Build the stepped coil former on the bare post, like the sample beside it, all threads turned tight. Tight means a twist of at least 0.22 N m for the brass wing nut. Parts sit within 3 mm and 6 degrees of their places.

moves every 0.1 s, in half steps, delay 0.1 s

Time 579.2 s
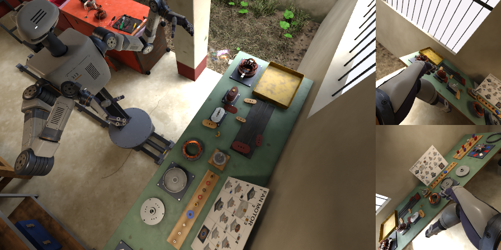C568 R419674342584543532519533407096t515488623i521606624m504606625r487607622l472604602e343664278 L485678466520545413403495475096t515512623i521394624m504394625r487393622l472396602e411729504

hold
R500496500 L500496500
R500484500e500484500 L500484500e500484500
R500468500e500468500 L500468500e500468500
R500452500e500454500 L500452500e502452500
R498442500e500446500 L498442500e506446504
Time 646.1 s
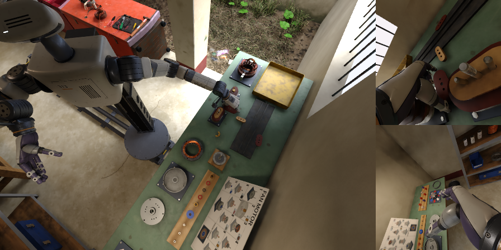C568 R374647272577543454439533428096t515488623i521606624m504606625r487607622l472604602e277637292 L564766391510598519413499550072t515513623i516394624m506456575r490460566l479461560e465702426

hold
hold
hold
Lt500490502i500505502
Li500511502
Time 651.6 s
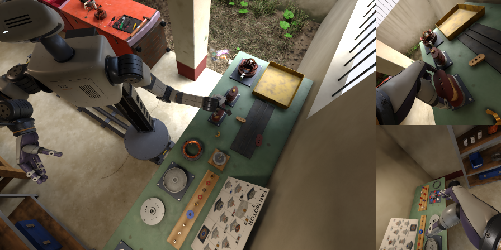C568 R374647272577543454439533428096t515488623i521606624m504606625r487607622l472604602e277637292 L539739376502600499446500416064t515506624i515400625m507455563r490458556l478458551e457722394

L498510500498498498500
L498512500
L498514500
L498514500
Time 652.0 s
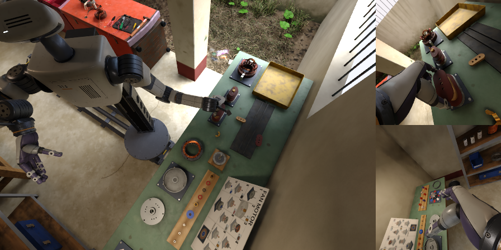C568 R374647272577543454439533428096t515488623i521606624m504606625r487607622l472604602e277636292 L539740376503600498447500415064t515506624i515400625m507455563r490458556l478458551e456722393

L500512500
L500508500
hold
hold
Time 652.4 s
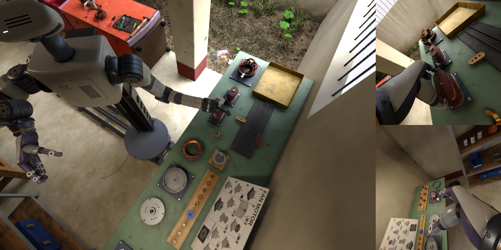C568 R374647272577543454439533428096t515488623i521606624m504606625r487607622l472604602e277636292 L539742376503600498447500415064t515506624i515400625m507455563r490458556l478458551e455723393

hold
L500504500
L500508500
L500518500
L500526500
L500532500
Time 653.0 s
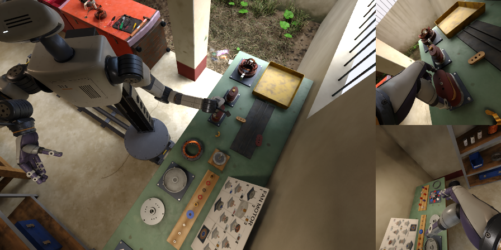C568 R374647272577543454439533428096t515488623i521606624m504606625r487607622l472604602e277636292 L539744376503600498447500415064t515506624i515400625m507455563r490458556l478458551e454723393

L500530500
L500524500
L500514500
hold
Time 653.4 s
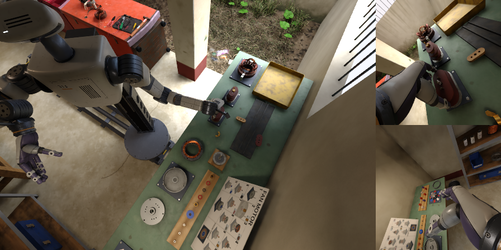C568 R374647272577543454439533428096t515488623i521606624m504606625r487607622l472604602e277636292 L539749376503600498447500415064t515506624i515400625m507455563r490458556l478458551e452723393

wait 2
Lt501487502i500512502
Lt499500500i500501500
Lt500502500i500498500
Lt500504499i500497499
Lt500504499i500496499m500501503r500501502l500501501
Lt500504499m500501507r501503503l501503503
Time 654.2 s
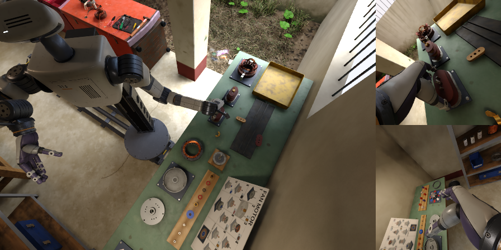C568 R374647272577543454439533428096t515488623i521606624m504606625r487607622l472604602e277636292 L539750376503600498447500415068t515509624i515397624m507455563r490458556l478458551e452724393

Lt500502499m500502507r500501506l500501504
Lm500501507r500501504l500501503
Lm500500505r500500503l500500506
Lr500500502
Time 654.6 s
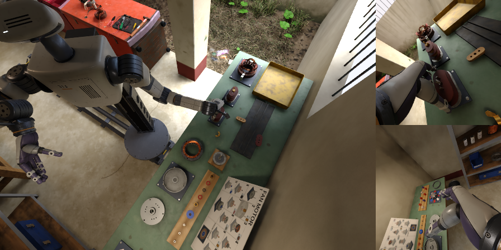C568 R374647272577543454439533428096t515488623i521606624m504606625r487607622l472604602e277636292 L539750376503600498447500415073t515513622i515394624m507457570r490460561l478460554e452724393

L500490500r500500502
L502472500m500500501r500500502
L504452500r500500502e522494506
L510442498r500500502e532490504
